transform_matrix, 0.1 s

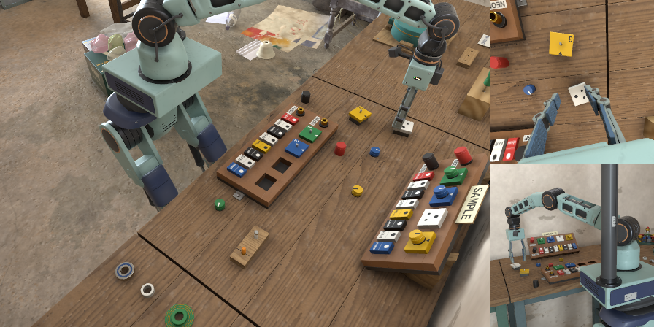R 614 344 70, -1 -1 -100, -16 99 -1, 60. Base. Camera 770 -602 777, -41 54 -74, 79 61 2
matrix: -0.988 -0.157 -0.012 0.614 -0.157 0.988 -0.012 0.344 0.014 -0.009 -1.000 0.070; gripper: 0.060
base: 0.000 0.000 0.000

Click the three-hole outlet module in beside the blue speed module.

matrix: -0.966 -0.259 0.002 0.626 -0.259 0.966 -0.001 0.361 -0.002 -0.002 -1.000 0.064
